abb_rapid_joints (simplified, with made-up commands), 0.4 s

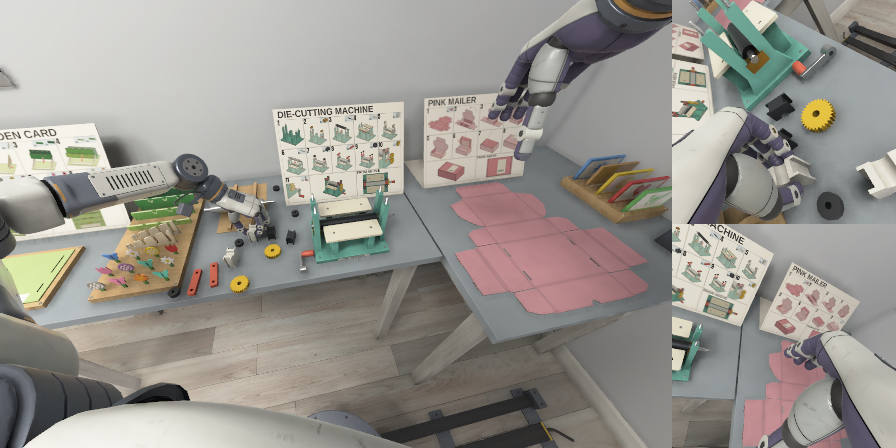R joints 123 42 -80 110 -90 98 -113, 481 -137 405, 0 0 -100, 100 0 0, 96, tips 15 -12 123, 21 106 124, 4 106 125, -13 107 122, -28 104 102. L joints 93 70 -111 89 129 -54 -72, 516 357 35, 0 0 -100, -30 96 0, 21, tips 15 -27 124, 21 -62 126, 4 -64 125, -12 -62 122, -28 -66 109. Torso joints 631. Base. Camera 128 18 543, 67 16 -72, 23 -97 0
T_ROB_R: MoveAbsJ [123.2,41.9,-80.0,109.5,-90.2,98.0,-112.6], v10, fine, tool0;
T_ROB_R: g_MoveTo 96.0;
T_ROB_R: Set_thumb [14.9,-12.0,123.1];
T_ROB_R: Set_index [21.1,105.6,124.2];
T_ROB_R: Set_middle [3.9,106.3,125.3];
T_ROB_R: Set_ring [-12.5,106.7,121.6];
T_ROB_R: Set_little [-28.1,104.4,102.2];
T_ROB_L: MoveAbsJ [92.7,69.9,-111.0,88.6,128.8,-54.3,-72.2], v10, fine, tool0;
T_ROB_L: g_MoveTo 20.8;
T_ROB_L: Set_thumb [15.5,-26.8,124.2];
T_ROB_L: Set_index [21.1,-61.6,125.8];
T_ROB_L: Set_middle [3.9,-63.6,125.2];
T_ROB_L: Set_ring [-12.5,-61.5,122.0];
T_ROB_L: Set_little [-27.6,-65.7,109.2];
Set_torso [630.9];
Set_base [0.0,0.0,0.0];

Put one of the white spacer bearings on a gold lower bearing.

T_ROB_L: MoveAbsJ [93.0,69.8,-111.1,88.7,128.2,-54.3,-71.6], v10, fine, tool0;
T_ROB_L: g_MoveTo 3.9;
T_ROB_L: Set_thumb [15.4,-32.4,123.5];
T_ROB_L: Set_index [21.2,-55.9,124.6];
T_ROB_L: Set_middle [3.9,-60.7,125.0];
T_ROB_L: Set_ring [-12.5,-54.5,122.1];
T_ROB_L: Set_little [-27.6,-56.2,109.3];
